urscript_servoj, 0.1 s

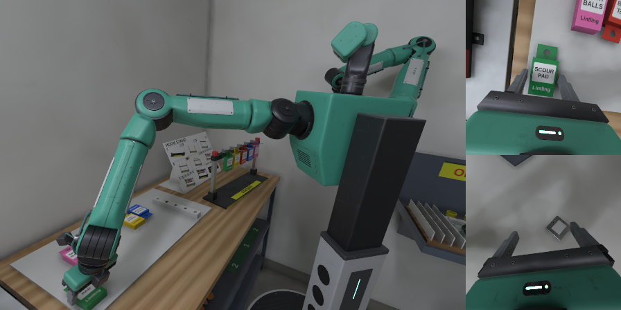R joints 155 34 -121 138 -69 114 -94, 362 -284 552, 25 -78 -57, 25 63 -74, 110. L joints -45 95 -83 80 101 51 -126, -81 831 41, 25 30 -92, 77 -63 0, 65. Torso joints 794. Base. Camera -608 605 608, 91 -27 -31, -25 -96 9
servoj([2.7110, 0.5883, -2.1096, 2.4036, -1.2096, 1.9902, -1.6433]) # right
rq_move(0) # right
servoj([-0.7882, 1.6554, -1.4459, 1.3913, 1.7694, 0.8872, -2.2039]) # left
rq_move(105) # left
set_torso([0.794])
set_base([0.000, 0.000, 0.0000])

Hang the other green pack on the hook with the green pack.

servoj([-0.7833, 1.6466, -1.4402, 1.3823, 1.7673, 0.8771, -2.2058]) # left
set_base([0.000, 0.000, -0.0002])
